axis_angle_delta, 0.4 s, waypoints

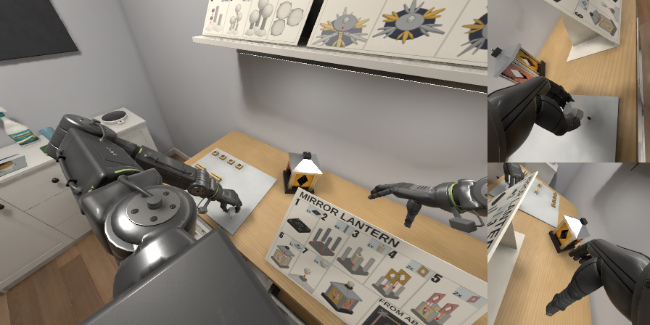R 579 0 242, 0 0 -100, 20 98 0, 81, tips 13 -10 103, 18 89 104, 3 90 105, -11 90 102, -24 88 86. L 277 366 63, 0 0 -100, -86 51 0, 22, tips 12 -22 104, 18 -58 106, 3 -56 105, -11 -50 102, -23 -52 92. Base. Head 52 44. Camera 104 67 657, 45 57 -69, 78 -62 0

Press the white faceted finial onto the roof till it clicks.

right position: 0.0 0.0 -0.1; rotation: -0.01 -0.12 -0.99 0.8; thumb: 0.0 0.0 0.0
left position: 7.8 2.8 5.3; rotation: 0.32 0.74 -0.59 0.3; gripper: 0.8; thumb: 0.5 -3.0 -1.3; index: -0.2 2.2 -0.8; middle: 0.1 1.0 -0.4; ring: 0.0 -0.1 0.0; little: 0.0 -0.1 0.0
base: 0.0 0.0 0.0
